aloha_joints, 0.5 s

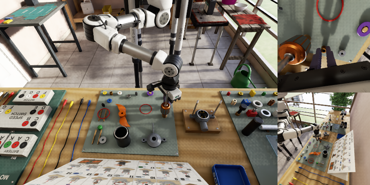R joints 54 98 -99 124 -89 78 -52, 639 46 28, 0 1 -100, -86 -50 0, 15. Torso joints 607. Base. Camera 1071 -28 582, -67 -9 -74, -7 100 -6
[0.950, 1.703, -1.728, 2.158, -1.546, 1.362, -0.902, 0.13, 0.607, 0.000, 0.000, 0.000]

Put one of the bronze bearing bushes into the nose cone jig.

[0.929, 1.822, -1.528, 2.111, -1.336, 1.472, -0.887, 0.09, 0.607, 0.000, 0.000, 0.000]
